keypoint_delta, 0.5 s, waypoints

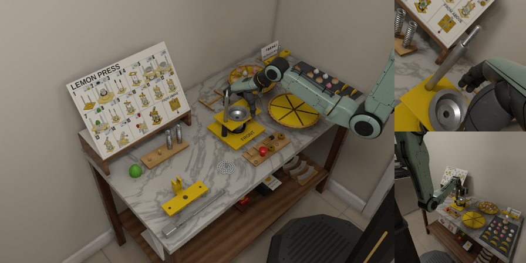R 163 979 1106, 1 100 1, -81 0 59, 105, tips 20 -5 149, 30 118 150, 8 119 150, -13 48 79. Base. Camera 1116, -1 71 70, 100 1 0

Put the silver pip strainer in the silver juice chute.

R522483424506477493571513446t500520500i500479500m500479500r500500500 B500500500
